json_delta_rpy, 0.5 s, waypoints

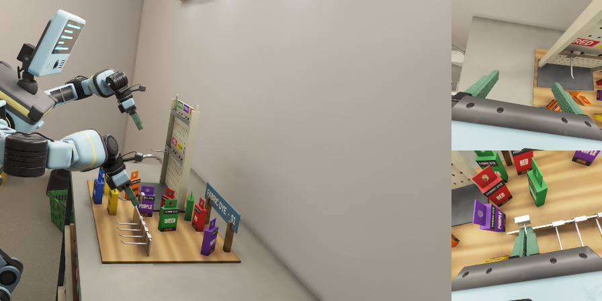R 533 -271 929, 57 8 -81, 14 -99 0, 3. L 543 264 1093, 57 0 -82, 1 -100 0, 110. Base. Camera 438 -1658 1420, 25 95 -19, 96 -22 17

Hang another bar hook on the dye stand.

{"right": {"position": {"x": 51.3, "y": 160.5, "z": 91.7}, "rotation": {"roll": -0.1, "pitch": 0.2, "yaw": 0.0}, "grip": 0.00}, "left": {"position": {"x": 0.7, "y": 0.3, "z": -1.1}, "rotation": {"roll": 0.0, "pitch": 0.1, "yaw": 0.0}}, "base": {"forward": 0.1, "left": 0.0, "turn_left": 0.0}}
